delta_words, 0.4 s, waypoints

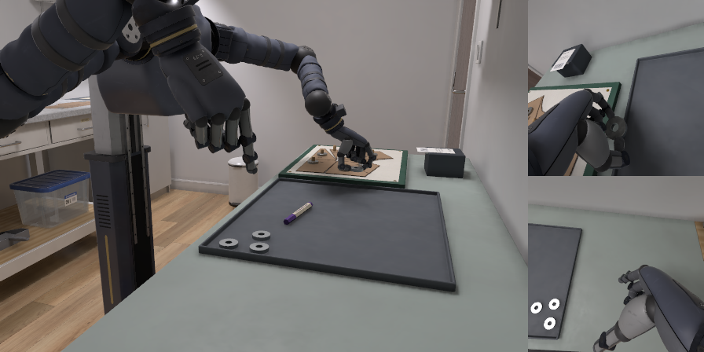R -59 108 580, -8 84 54, 74 41 -53, 72, tips 15 -12 123, 15 106 124, 6 44 75, -10 40 66, -21 39 60. L 263 307 1209, 5 99 -17, -96 0 -29, 20, tips 17 -22 106, 17 -71 108, 7 -44 65, -10 -42 58, -22 -41 52. Base. Camera 363, 0 26 97, 100 0 0

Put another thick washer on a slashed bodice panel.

R right 0 tipaway 0t500500500i500500500m500500500r500500500l500500500 L right 52 away 147 ccw 15 close 14t500497499i500505499m500500501r500500500l500500500 B500500500
